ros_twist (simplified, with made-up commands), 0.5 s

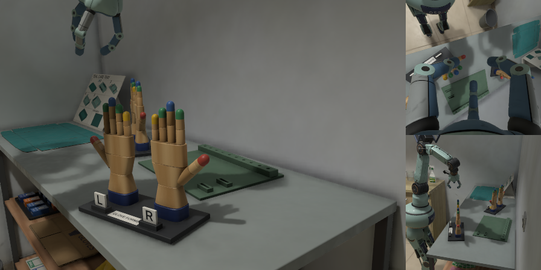R 338 -52 395, -16 52 -84, 71 65 26, 59, tips 0 -37 146, 33 19 146, -32 19 147. Base. Camera 24 -882 372, 59 78 -22, 79 -61 -3

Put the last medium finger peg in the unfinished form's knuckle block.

finished: true
